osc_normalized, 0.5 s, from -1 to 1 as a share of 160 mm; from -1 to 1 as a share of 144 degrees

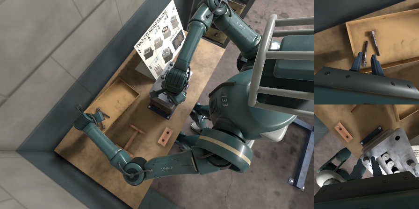R 305 93 225, -1 0 -100, 91 -42 -1, 26. L 619 355 73, 24 -16 -96, -55 -84 1, 26. Base. Camera 230 339 898, 17 -27 -95, -86 -52 -1

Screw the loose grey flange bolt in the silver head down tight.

[-0.001, -0.002, 0.001, 0.000, -0.001, 0.427, 0.53, 0.000, 0.000, 0.000, 0.000, 0.000, 0.000, 0.52, 0.000, 0.000, 0.000]
